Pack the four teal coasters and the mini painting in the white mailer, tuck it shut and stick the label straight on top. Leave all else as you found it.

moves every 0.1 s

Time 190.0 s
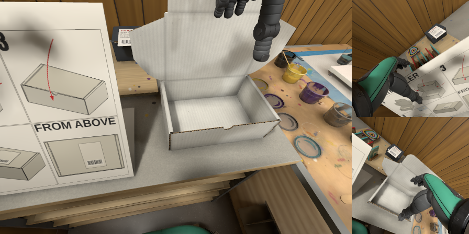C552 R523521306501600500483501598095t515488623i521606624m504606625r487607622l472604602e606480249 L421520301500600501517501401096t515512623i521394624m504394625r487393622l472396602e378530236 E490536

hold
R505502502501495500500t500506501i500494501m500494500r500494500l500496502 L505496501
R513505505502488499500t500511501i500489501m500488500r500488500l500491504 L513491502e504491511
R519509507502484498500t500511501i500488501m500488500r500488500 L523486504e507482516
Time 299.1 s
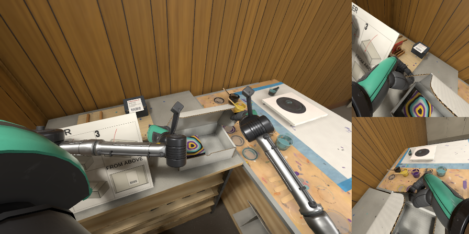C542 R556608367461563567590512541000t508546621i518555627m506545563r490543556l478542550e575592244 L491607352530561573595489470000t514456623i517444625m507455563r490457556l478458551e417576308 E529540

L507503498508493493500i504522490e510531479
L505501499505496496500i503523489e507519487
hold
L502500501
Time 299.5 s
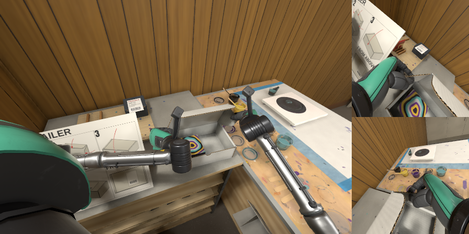C542 R556608367461563567590512541000t508546621i518555627m506545563r490543556l478542550e575592244 L491607352529555578596486474000t514456623i516444625m507455562r490457556l478458551e420584302 E529540

hold
hold
R497501499501498501500t504516493 L507501499502499499500t506481491i504522490e508513490
R495501497502496502500t505517492i502477490 L510501498503497498500e516525480
R493501495502494503500 L513502498503495497500t506482492i504521491e521529475
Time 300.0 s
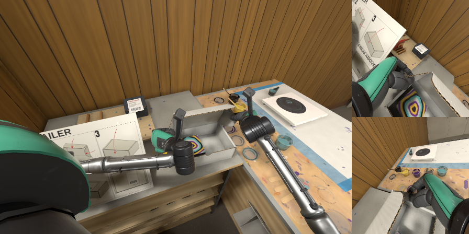C542 R555608367459562567589512543000t508546621i518556627m506545563r490543556l478542550e575593243 L493607351528553580596486476000t515456623i517444625m507455562r490457556l478458551e423589298 E529540

R492501495502494503500i503475489 L513502499503495497500e524527476
R492501496503494503500 L514502499504495497500e525522480
R492502497503494503500 L514501500504494498500e524517486
R490501497502494503500 L514500502503495498500t504481491i504519491e523511491
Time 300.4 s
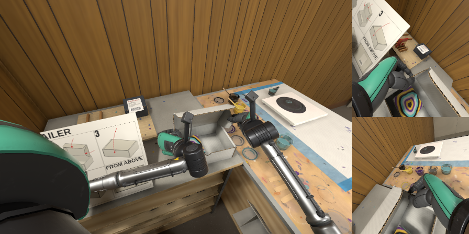C542 R552608365452558566586514550000t508544621i516557627m506545563r490543556l478542550e577594240 L498608351522549584597483484000t516457623i516444625m507455562r490457556l478458551e432599290 E529540

R489501498501495503500 L514500503502496498500e520508494
R489501498501496502500 L513500503502498498500t502482491e517507495
R490501499 L512499504e513506496
R491501500 L509499503e508503497
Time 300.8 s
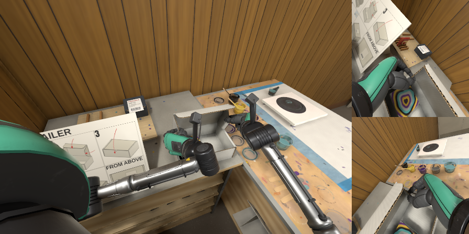C542 R550608364448556565583515553000t510542623i515558627m506545563r490543556l478542550e577594239 L502608352518546587598481489000t518457623i516442625m507455563r490457556l478458551e440602288 E529540

R493501500500498501500t501521490i505471488 Lt500483492i504522491
R494501500
hold
Lt498483493
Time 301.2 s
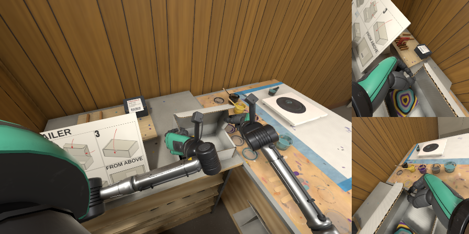C542 R550609364449556565583515553000t511542623i516559627m506545563r490543556l478542550e577594239 L502608352518547587598481490000t519457623i516441625m507455563r490457556l478458551e441602287 E529540

hold
R494501500501497501500 L504500501501503500500
R494504496504496501500 L505504498502504502500
R495508492508495501500 L506507494504505505500e498503492
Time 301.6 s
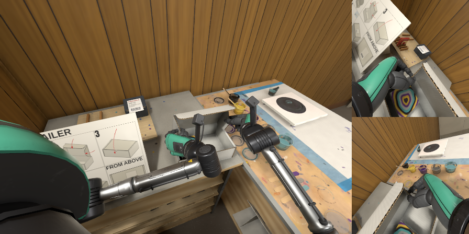C542 R550610363448553566583513555000t511542623i516559627m506545563r490543556l478542550e577595238 L502609351518546587598484489000t519457623i516441625m507455563r490457556l478458551e441602287 E529540

R495511490511495500500 L506510492505505506500e500506486
R496513489512494500500 L507512491505505507500e500507483
R496514489512493500500 L506513491505506508500t497483493i504524490e500506483
R496515490512493500500 L506514492505506508500e500506482
